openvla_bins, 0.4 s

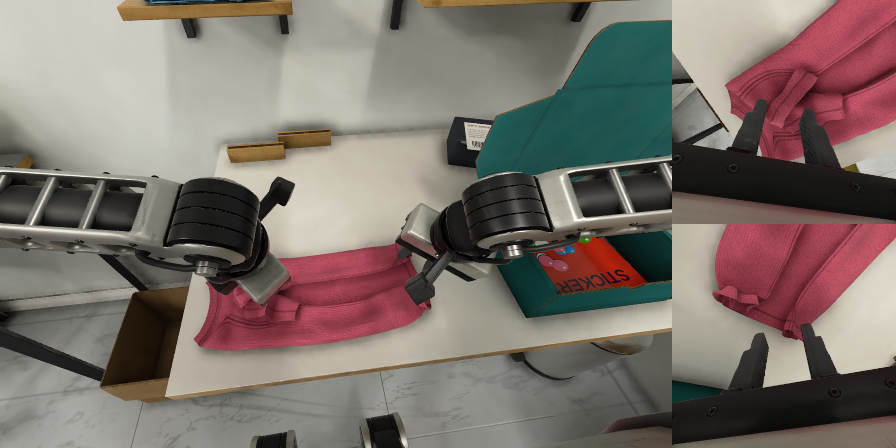R 130 56 464, -12 32 94, -88 -48 5, 36. L -118 74 429, -10 36 93, 72 67 -18, 36. Base. Head -8 50. Camera 1246, 0 -64 -77

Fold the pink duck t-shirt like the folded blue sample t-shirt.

128 129 126 127 128 123 91 130 126 128 124 128 126 84 128 128 128 128 128
